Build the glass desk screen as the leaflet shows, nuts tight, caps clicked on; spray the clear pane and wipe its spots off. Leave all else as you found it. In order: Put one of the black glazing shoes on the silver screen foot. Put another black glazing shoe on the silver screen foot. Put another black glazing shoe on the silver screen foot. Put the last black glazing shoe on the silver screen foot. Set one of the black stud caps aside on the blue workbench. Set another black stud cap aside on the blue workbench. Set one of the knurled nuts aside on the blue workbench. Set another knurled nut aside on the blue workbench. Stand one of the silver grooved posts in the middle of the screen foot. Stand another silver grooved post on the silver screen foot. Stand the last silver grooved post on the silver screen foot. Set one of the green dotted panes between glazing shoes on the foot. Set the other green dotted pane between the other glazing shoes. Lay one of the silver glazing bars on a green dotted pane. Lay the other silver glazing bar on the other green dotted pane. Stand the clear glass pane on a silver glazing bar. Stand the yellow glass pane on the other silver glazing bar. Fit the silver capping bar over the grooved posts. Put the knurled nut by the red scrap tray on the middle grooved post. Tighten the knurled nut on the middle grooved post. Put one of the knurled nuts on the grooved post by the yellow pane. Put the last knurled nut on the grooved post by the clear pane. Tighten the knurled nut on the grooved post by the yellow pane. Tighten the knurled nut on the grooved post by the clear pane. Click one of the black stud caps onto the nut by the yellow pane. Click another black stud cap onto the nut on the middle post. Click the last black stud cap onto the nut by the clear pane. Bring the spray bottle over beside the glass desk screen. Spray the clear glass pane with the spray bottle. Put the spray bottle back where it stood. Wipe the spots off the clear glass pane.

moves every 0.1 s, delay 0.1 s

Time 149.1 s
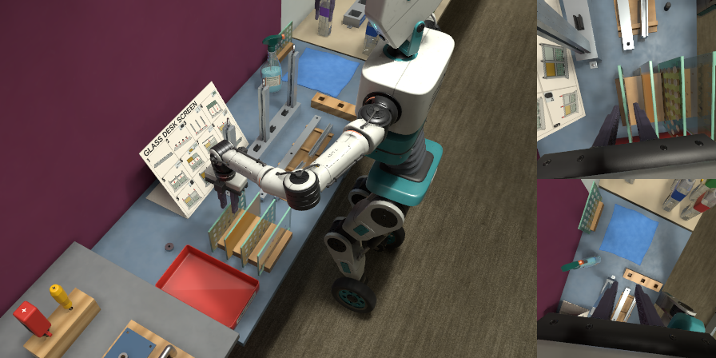C551 R550751658500600500597500475039e620708673 L465820485500600499587499451032e519734437

hold
hold
L500500500500500500468
hold
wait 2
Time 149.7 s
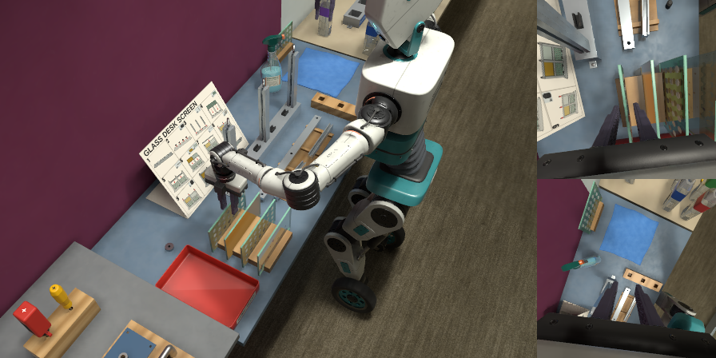C551 R550751658500600500597500475039e620708673 L465821485500600499587500451032e519734437

hold
hold
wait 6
L500494500
L500485500
